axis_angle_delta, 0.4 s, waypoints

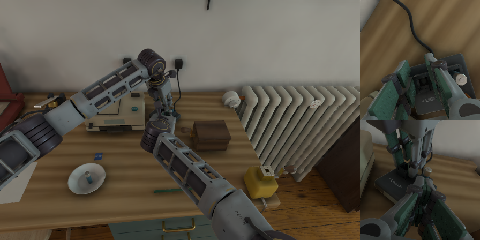R 687 343 68, 78 44 -44, 50 -87 0, 0. L 749 416 63, 35 3 -94, 7 -100 0, 26. Camera 219 -31 603, 61 41 -67, 61 -78 8

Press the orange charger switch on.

right position: 1.2 0.2 0.0; rotation: 0.81 -0.53 0.24 0.1
left position: 0.0 0.0 -0.2; rotation: -0.36 0.82 -0.44 0.4; gripper: 1.6
